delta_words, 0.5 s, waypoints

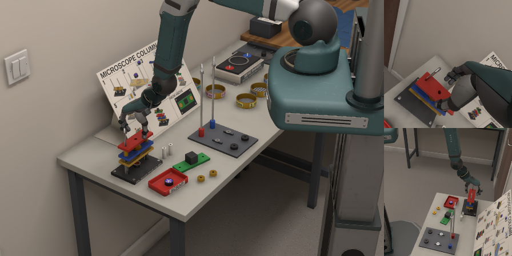R -182 1076 1709, 1 100 2, -84 0 54, 54, tips 15 12 124, 24 81 126, 7 81 126. Base. Camera 1220, 0 53 85, 100 0 0

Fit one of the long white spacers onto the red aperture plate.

R right 51 up 69 away 37 tipnear 1 cw 8 close 1t500501500i500500500m500500500 B500500500
